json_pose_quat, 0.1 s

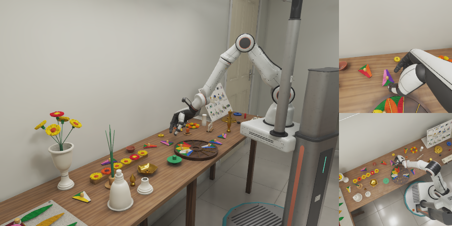R 514 443 84, -6 49 -87, 99 -8 -12, 28, tips 21 32 177, 21 101 178, 9 61 105, -14 57 94, -30 55 84. Base. Camera -822 1272 681, 82 -49 -29, -51 -86 1
{"arm": {"position": [0.514, 0.443, 0.084], "rotation": [0.213, -0.722, -0.643, -0.145], "gripper": 0.028, "thumb": [0.021, 0.032, 0.177], "index": [0.021, 0.101, 0.178], "middle": [0.009, 0.061, 0.105], "ring": [-0.014, 0.057, 0.094], "little": [-0.030, 0.055, 0.084]}, "base": [0.000, 0.000, 0.000]}

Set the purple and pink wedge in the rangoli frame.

{"arm": {"position": [0.514, 0.448, 0.073], "rotation": [0.176, -0.722, -0.649, -0.162], "gripper": 0.027, "ring": [-0.014, 0.058, 0.093]}}
